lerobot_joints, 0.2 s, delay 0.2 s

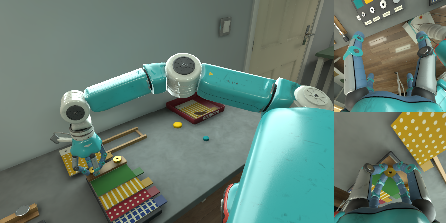R joints 110 16 -101 50 121 -79 162, 558 -10 55, 0 0 -100, -39 -92 0, 20, tips 0 -17 123, 17 0 123, 0 16 123, -17 0 123. L joints 119 78 -78 85 -62 116 -52, 429 358 320, 0 0 -100, 0 -100 0, 126, tips 0 73 123, 73 0 123, 0 -73 123, -73 0 123. Torso joints 360. Base. Camera 118 292 519, 43 -75 -50, -88 -48 -4
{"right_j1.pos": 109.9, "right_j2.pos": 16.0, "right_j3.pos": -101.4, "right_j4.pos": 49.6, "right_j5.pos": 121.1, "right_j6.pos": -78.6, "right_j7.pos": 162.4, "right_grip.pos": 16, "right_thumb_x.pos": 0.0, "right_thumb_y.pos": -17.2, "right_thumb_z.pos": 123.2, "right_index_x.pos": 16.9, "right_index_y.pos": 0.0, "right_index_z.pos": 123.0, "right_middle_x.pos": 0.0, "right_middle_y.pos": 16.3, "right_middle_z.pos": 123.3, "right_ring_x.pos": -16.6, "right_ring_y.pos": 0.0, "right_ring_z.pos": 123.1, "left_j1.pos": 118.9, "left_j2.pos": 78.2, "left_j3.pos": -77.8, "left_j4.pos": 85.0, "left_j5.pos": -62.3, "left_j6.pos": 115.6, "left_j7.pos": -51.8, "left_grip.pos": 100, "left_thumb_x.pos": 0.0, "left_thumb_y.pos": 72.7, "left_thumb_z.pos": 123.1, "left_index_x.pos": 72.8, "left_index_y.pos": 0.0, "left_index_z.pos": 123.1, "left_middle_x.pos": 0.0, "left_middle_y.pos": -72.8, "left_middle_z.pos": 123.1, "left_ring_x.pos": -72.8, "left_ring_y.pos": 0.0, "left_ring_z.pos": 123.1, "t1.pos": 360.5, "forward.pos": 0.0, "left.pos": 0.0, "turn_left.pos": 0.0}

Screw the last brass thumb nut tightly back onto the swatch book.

{"right_j1.pos": 108.1, "right_j2.pos": 16.4, "right_j3.pos": -97.2, "right_j4.pos": 49.6, "right_j5.pos": 116.8, "right_j6.pos": -80.4, "right_j7.pos": 121.5, "right_grip.pos": 22, "right_thumb_x.pos": 0.0, "right_thumb_y.pos": -21.0, "right_thumb_z.pos": 123.3, "right_index_x.pos": 20.7, "right_index_y.pos": 0.0, "right_index_z.pos": 123.1, "right_middle_x.pos": 0.0, "right_middle_y.pos": 20.1, "right_middle_z.pos": 123.4, "right_ring_x.pos": -20.0, "right_ring_y.pos": 0.0, "right_ring_z.pos": 123.3, "left_j1.pos": 118.9, "left_j2.pos": 78.2, "left_j3.pos": -77.8, "left_j4.pos": 85.0, "left_j5.pos": -62.3, "left_j6.pos": 115.6, "left_j7.pos": -51.7, "left_grip.pos": 100, "left_thumb_x.pos": 0.0, "left_thumb_y.pos": 72.7, "left_thumb_z.pos": 123.1, "left_index_x.pos": 72.8, "left_index_y.pos": 0.0, "left_index_z.pos": 123.1, "left_middle_x.pos": 0.0, "left_middle_y.pos": -72.8, "left_middle_z.pos": 123.1, "left_ring_x.pos": -72.8, "left_ring_y.pos": 0.0, "left_ring_z.pos": 123.1, "t1.pos": 360.4, "forward.pos": 0.0, "left.pos": 0.0, "turn_left.pos": 0.0}
